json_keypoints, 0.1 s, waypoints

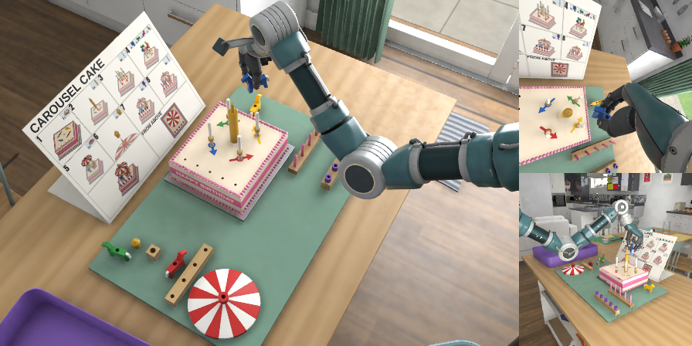R 460 -621 245, -4 15 -99, 20 -97 -15, 9, tips 15 34 124, 24 58 126, 7 59 126, -10 42 56, -22 41 51. Base. Camera 595 235 1143, -10 -56 -82, -99 17 0
{"arm": {"points": [464.9, -638.2, 363.3, 457.1, -606.4, 246.9, 463.0, -634.9, 242.4], "thumb": [15.3, 34.2, 124.2], "index": [24.1, 58.4, 125.8], "middle": [6.8, 58.8, 125.5], "ring": [-10.3, 41.8, 56.0], "little": [-21.9, 41.4, 51.1]}, "base": [0.0, 0.0, 0.000]}

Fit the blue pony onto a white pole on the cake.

{"arm": {"points": [480.7, -629.6, 369.4, 469.9, -605.0, 252.0, 477.3, -623.4, 249.2], "thumb": [17.0, 48.3, 119.9], "index": [22.5, 50.5, 123.2], "middle": [5.7, 52.0, 121.9], "ring": [-9.6, 41.3, 56.2], "little": [-21.4, 41.4, 51.0]}, "base": [0.0, 0.1, 0.000]}
